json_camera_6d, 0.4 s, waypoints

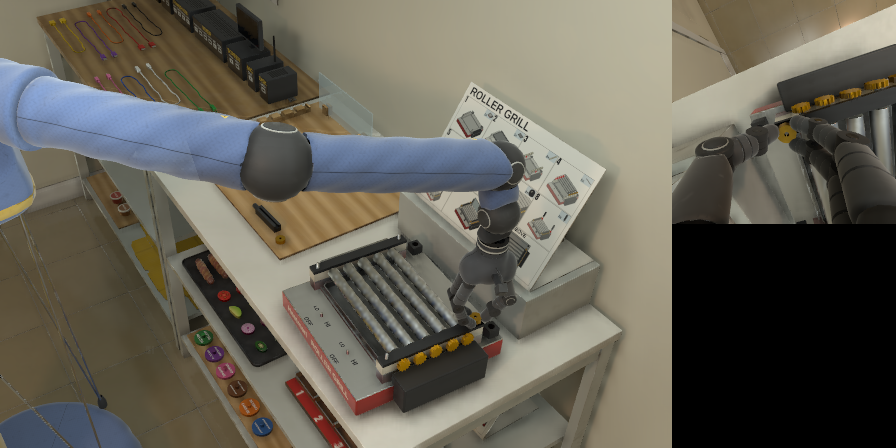R 289 184 1585, -3 77 63, -99 5 -10, 13, tips 0 -18 175, 15 17 177, -15 18 178. Base. Camera 2160, 0 -78 -63
{"arm": {"position": [0.289, 0.184, 1.585], "rotation": [0.109, 0.631, -0.768, -0.994, 0.046, -0.103], "gripper": 0.013, "thumb": [0.000, -0.018, 0.175], "index": [0.015, 0.017, 0.177], "middle": [-0.015, 0.018, 0.178]}, "base": [0.000, 0.000, 0.000]}

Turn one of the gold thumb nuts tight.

{"arm": {"position": [0.288, 0.185, 1.584], "rotation": [-0.646, 0.487, -0.588, -0.763, -0.433, 0.480], "gripper": 0.000, "thumb": [0.000, -0.006, 0.170], "index": [0.015, 0.008, 0.174], "middle": [-0.015, 0.005, 0.173]}, "base": [0.000, 0.000, 0.000]}
